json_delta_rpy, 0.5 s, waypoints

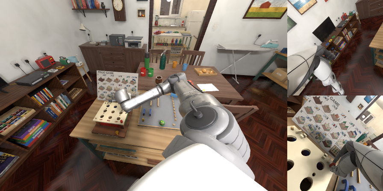R 610 -320 128, 0 -8 -100, 74 -67 5, 3, tips 16 36 134, 17 63 135, 7 48 72, -11 36 71. L 353 419 492, -1 0 -100, -97 -26 1, 104, tips 9 10 133, 25 -112 135, 6 -113 135, -11 -113 131. Base. Head -42 42. Camera 117 -56 719, 55 -50 -67, -67 -74 0

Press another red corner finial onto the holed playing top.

{"right": {"position": {"x": -0.5, "y": 0.2, "z": 2.2}, "rotation": {"roll": 0.0, "pitch": -0.1, "yaw": 0.0}, "grip": 0.06, "thumb": {"thumb_x": -0.4, "thumb_y": -2.0, "thumb_z": -0.6}, "index": {"index_x": 0.0, "index_y": 2.3, "index_z": -0.2}, "middle": {"middle_x": 0.0, "middle_y": -0.1, "middle_z": -0.2}, "ring": {"ring_x": 0.0, "ring_y": 0.1, "ring_z": -0.5}}, "left": {"position": {"x": -0.4, "y": 0.3, "z": -0.2}}}
